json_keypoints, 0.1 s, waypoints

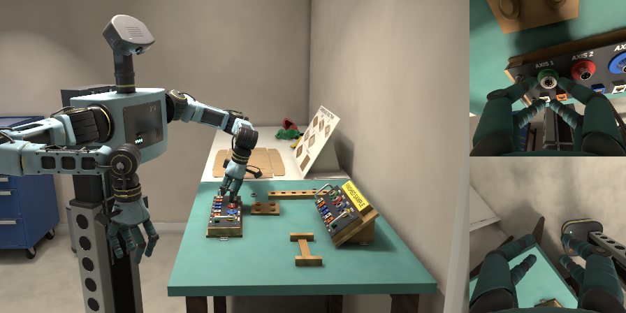R 364 -390 111, 0 0 -100, -99 11 0, 38, tips 18 -27 131, 19 27 131, -19 26 131, -19 -26 131. L 335 160 58, -32 -5 -95, 16 -99 0, 28, tips 19 22 130, 19 -22 131, -19 -10 127, -19 10 127. Base. Camera 951 -1045 561, -42 87 -26, 90 43 -3
{"right": {"points": [364.1, -389.9, 231.3, 392.9, -393.1, 111.4, 335.5, -386.8, 111.3], "thumb": [18.3, -26.9, 130.7], "index": [18.6, 27.0, 131.1], "middle": [-18.6, 26.3, 130.8], "ring": [-18.6, -26.5, 130.7]}, "left": {"points": [373.4, 166.4, 171.8, 338.9, 136.9, 58.2, 331.1, 183.9, 58.3], "thumb": [19.0, 21.6, 129.6], "index": [18.6, -22.3, 130.9], "middle": [-18.6, -10.5, 127.2], "ring": [-18.6, 10.4, 127.2]}, "base": [0.0, 0.0, 0.000]}

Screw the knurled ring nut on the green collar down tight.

{"right": {"points": [364.3, -390.2, 231.1, 393.1, -393.3, 111.2, 335.6, -387.0, 111.1], "index": [18.6, 27.6, 131.1], "middle": [-18.6, 26.6, 130.8], "ring": [-18.6, -26.3, 130.8]}, "left": {"points": [372.5, 171.5, 174.0, 345.7, 134.7, 60.4, 327.1, 178.8, 60.6], "thumb": [19.1, 21.5, 130.6], "index": [18.6, -23.0, 130.8], "middle": [-18.6, -17.5, 129.2], "ring": [-18.6, 17.4, 129.2]}, "base": [-0.1, 0.0, 0.000]}
